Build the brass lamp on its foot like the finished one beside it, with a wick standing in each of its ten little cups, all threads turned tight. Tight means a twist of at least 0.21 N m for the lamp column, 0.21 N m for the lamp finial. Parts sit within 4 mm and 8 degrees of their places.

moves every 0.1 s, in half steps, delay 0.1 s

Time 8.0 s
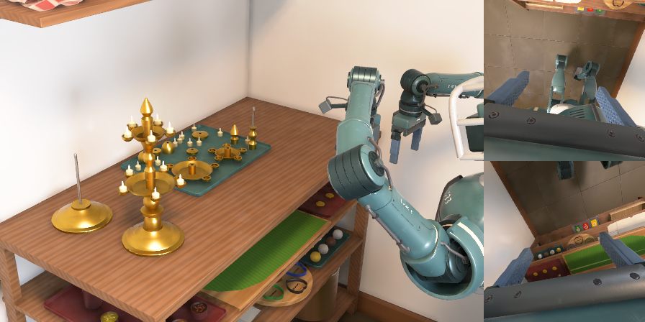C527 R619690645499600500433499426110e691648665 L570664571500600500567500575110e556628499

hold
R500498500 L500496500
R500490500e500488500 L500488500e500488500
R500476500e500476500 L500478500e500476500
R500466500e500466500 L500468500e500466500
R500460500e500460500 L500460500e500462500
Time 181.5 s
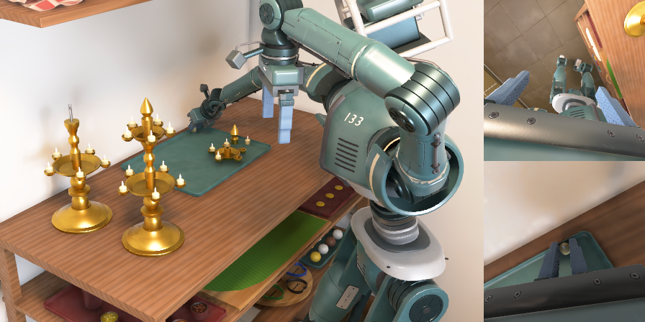C527 R461723766456570556578500562017e532644692 L519614515500600500479500598110e568578461

hold
R503478499500502500500
R506458494
R517454482500508500500
R532460468500514500500
R548468449500522500500
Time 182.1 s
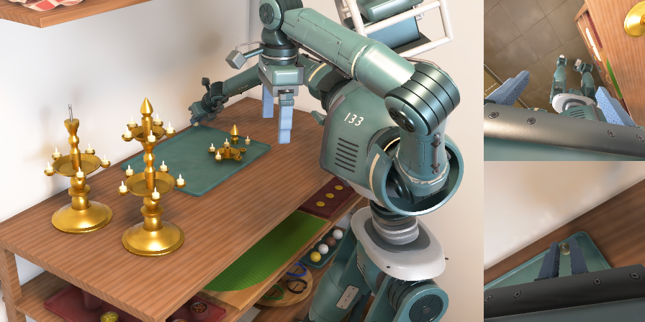C527 R465715762460571558582500557017e543638697 L519614515500600500479500598110e568578461

R563478435500528500500
R570482427500532500500
R572484424500532500500
R573484422500532500500
R575486423500532500500e542498503
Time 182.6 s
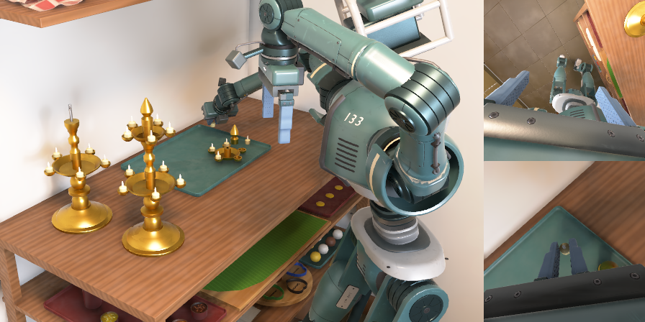C527 R481709744475570566594501535017e559635700 L519614515500600500479500598110e568578461

R575490423499534497500e532500500
R573496422499534497500e521500500
R567516428499534497500e502500501
R562538437499534497500e479504500
R546546453499528497500e470504499
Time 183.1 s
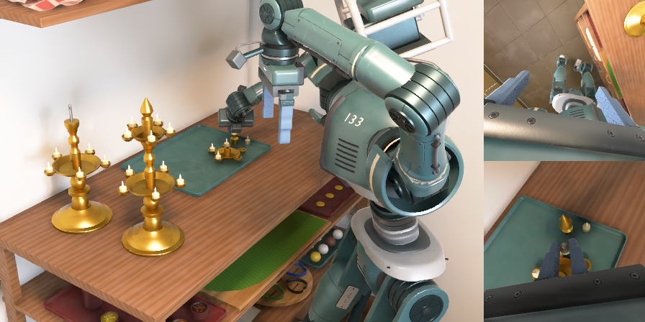C527 R502710723498570571600501502017e566635700 L519614515500600500479500598110e568578461

R528540472498518499500e470504499
R514524487498510499500e482502499
Re492500498
hold
hold
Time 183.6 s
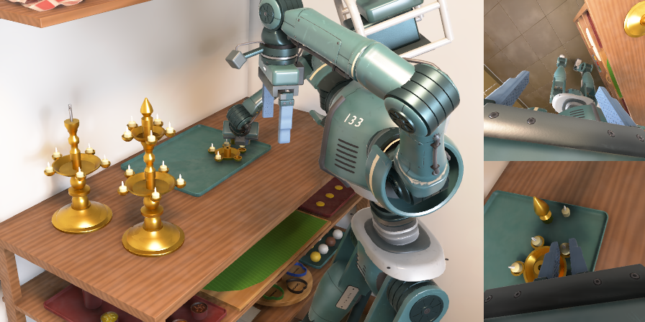C527 R506716719505571571600500492017e562635700 L519614515500600500479500598110e568578461

R499510502
R500520504
R501520503
R502516501
R500510500
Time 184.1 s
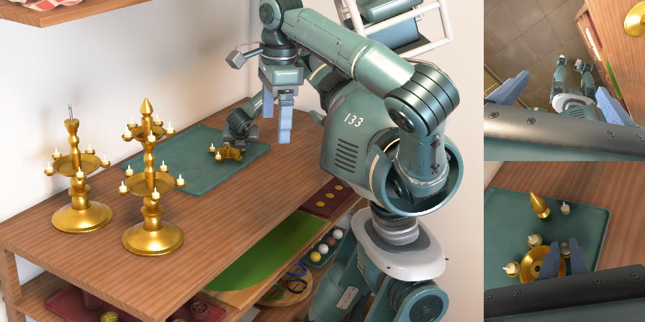C527 R506719719505571570600500493017e560635700 L519614515500600500479500598110e568578461

R498504499500502500509
hold
R500500500
hold
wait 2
R500480500
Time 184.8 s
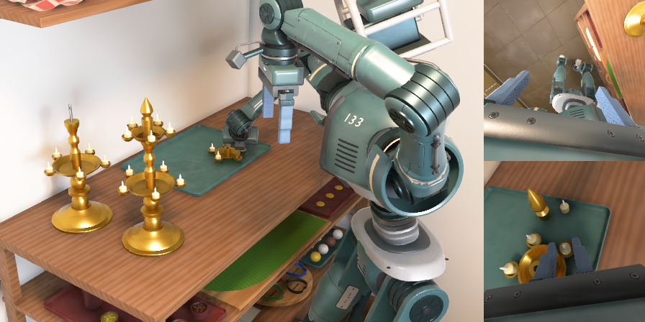C527 R506720719506571570600500492026e559635700 L519614515500600500479500598110e568578461

R501458503498498499500
R505448512494498499500e549498503
R507450525488500500497e557500498
R509472544480500502500e556502495
R512498560473498503500
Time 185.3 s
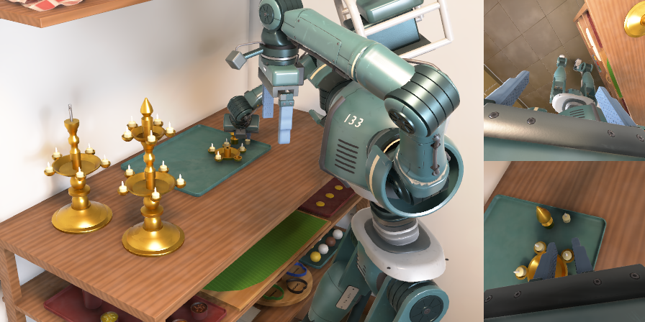C527 R506709723505575566600500492023e571635700 L519614515500600500479500598110e568578461

R514520571468498503500
R514528571468500503500
R509524556475500504500
R506516538483498502500
R502508520491498499500
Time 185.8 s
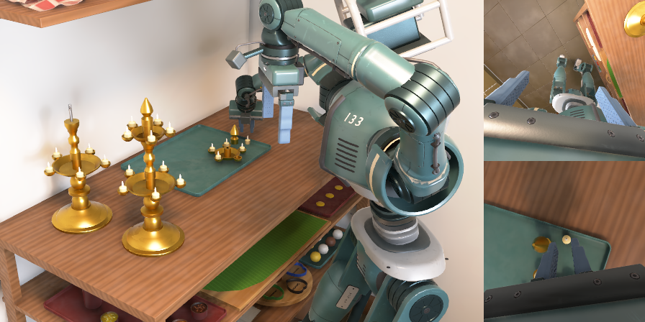C527 R510714739503589546600500493023e575635699 L519614515500600500479500598110e568578461

R501502505497500501500
hold
hold
R501500503
R502500504
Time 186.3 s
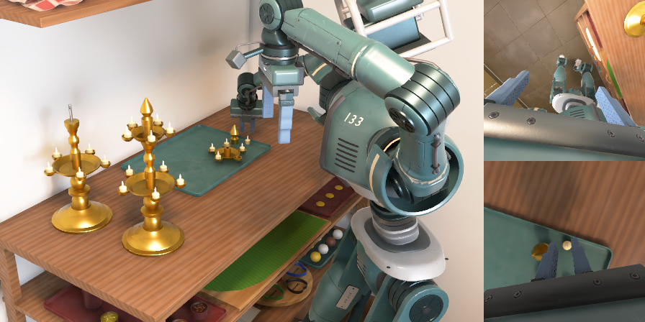C527 R510715742502591542600500493023e575635699 L519614515500600500479500598110e568578461

R503500502501502498500
hold
hold
hold
R499520502
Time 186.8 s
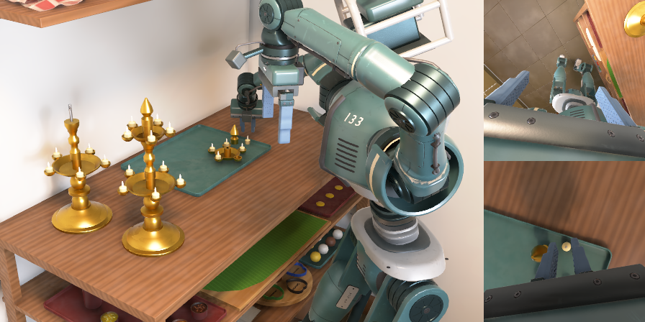C527 R511715742504591542600500493023e575635699 L519614515500600500479500598110e568578461

R499540502e486510501
R497542501
R498532499
R501520498
R500512500499498502492
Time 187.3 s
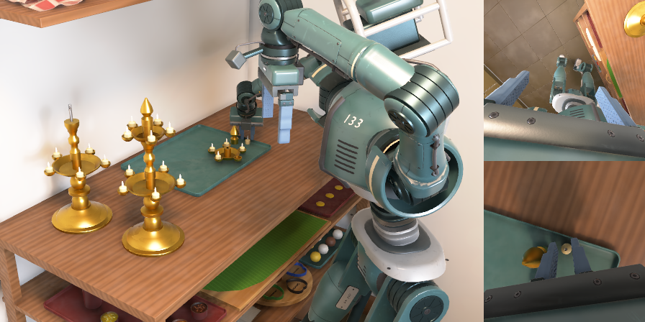C527 R510723742504591542600500493023e571637700 L519614515500600500479500598110e568578461

hold
R502498501500500500500
hold
hold
hold
